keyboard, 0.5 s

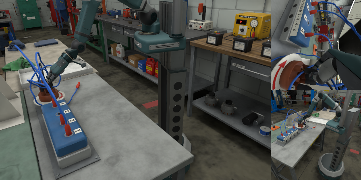R -473 417 984, -66 74 12, -26 -7 -96, 5, tips 15 30 124, 16 55 126, 7 46 63. Base. Camera 1414, -2 45 89, 100 5 0

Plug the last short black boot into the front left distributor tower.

> r11 x5
